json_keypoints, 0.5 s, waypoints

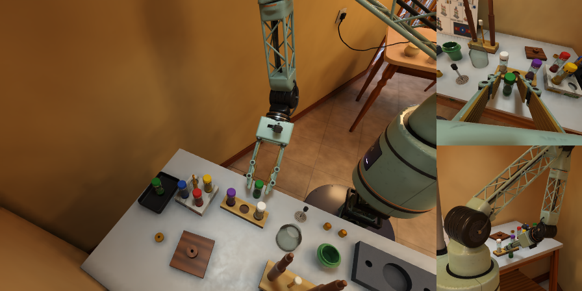R 483 342 78, -10 81 -58, 99 13 0, 50. Camera 416 755 771, 32 -56 -76, -88 -47 -2
{"arm": {"points": [495.6, 245.3, 148.1, 448.6, 337.8, 78.3, 518.0, 346.8, 78.5]}}

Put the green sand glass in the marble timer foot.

{"arm": {"points": [494.3, 245.9, 149.1, 467.6, 340.9, 79.1, 498.5, 344.5, 79.1]}}
